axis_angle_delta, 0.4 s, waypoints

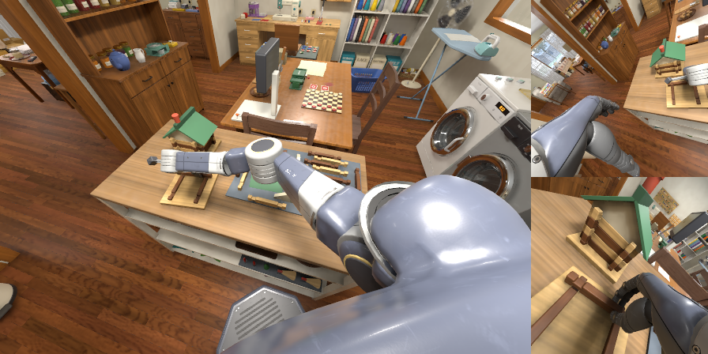R 674 -21 51, 4 -3 -100, 83 -55 5, 11, tips 15 34 124, 24 60 125, 6 59 126, -10 43 56, -22 42 51. L 465 306 427, 0 0 -100, -100 0 0, 96, tips 15 12 123, 21 -106 124, 4 -106 125, -13 -107 122, -28 -104 102. Base. Head -28 51. Camera 101 -34 645, 55 -30 -78, -47 -88 0

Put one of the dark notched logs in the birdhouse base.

right position: -0.1 0.0 -0.9; rotation: -0.11 -0.95 -0.28 0.1; gripper: 0.6; thumb: 0.0 0.1 0.0; index: 0.0 0.0 0.1; middle: 0.0 -0.1 0.0; ring: 0.0 0.0 0.0; little: 0.0 0.0 0.0
left position: 0.0 0.0 0.0
base: 0.0 0.0 0.0
head: 0.1 -0.1
